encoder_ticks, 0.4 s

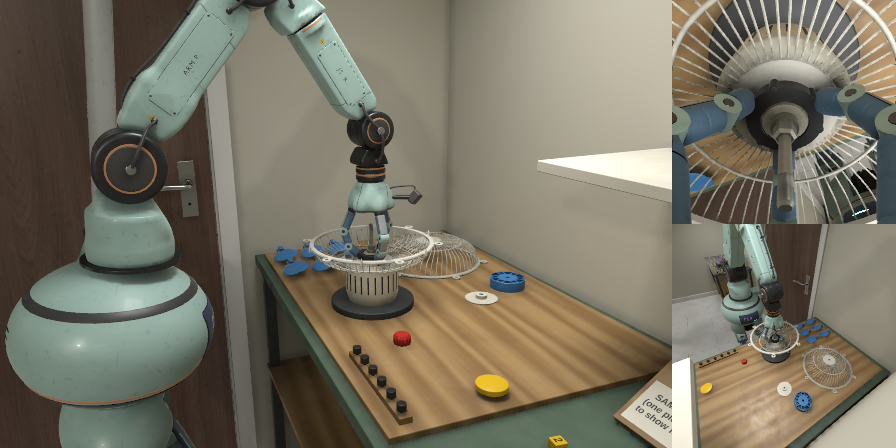R joints -4 27 115 -1 33 152, 437 31 129, 0 0 -100, -85 -53 0, 47, tips 0 -31 146, 28 16 146, -28 16 146. Torso joints 307. Base. Camera 19 -992 494, 31 91 -27, 94 -33 -3
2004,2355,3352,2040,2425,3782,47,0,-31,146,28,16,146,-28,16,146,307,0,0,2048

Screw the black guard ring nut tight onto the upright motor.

2003,2351,3352,2041,2429,3962,32,0,-3,134,-3,-3,129,3,-4,129,307,0,0,2048
